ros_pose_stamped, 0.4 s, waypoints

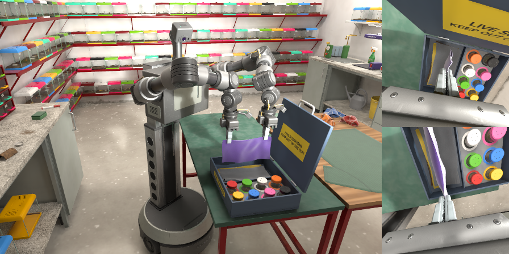R 475 -67 230, 0 0 -100, 82 -57 0, 2. L 580 87 231, -1 0 -100, 82 -57 -1, 2. Base. Camera 1116 -957 799, -64 64 -42, 71 71 0
right_pose: {position: {x: 0.4752, y: -0.0667, z: 0.2304}, orientation: {x: -0.887, y: -0.462, z: 0.003, w: 0.000}}
right_gripper: {position: 0.0024}
left_pose: {position: {x: 0.5799, y: 0.0866, z: 0.2308}, orientation: {x: -0.887, y: -0.463, z: 0.003, w: 0.002}}
left_gripper: {position: 0.0023}
base: {forward: 0.0000, left: 0.0000, turn_left: 0.000}

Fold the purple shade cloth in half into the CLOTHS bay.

right_pose: {position: {x: 0.5182, y: -0.0981, z: 0.2200}, orientation: {x: -0.887, y: -0.461, z: 0.001, w: -0.001}}
right_gripper: {position: 0.0009}
left_pose: {position: {x: 0.6230, y: 0.0542, z: 0.2201}, orientation: {x: -0.884, y: -0.468, z: 0.001, w: 0.002}}
left_gripper: {position: 0.0015}
base: {forward: 0.0000, left: 0.0000, turn_left: -0.001}
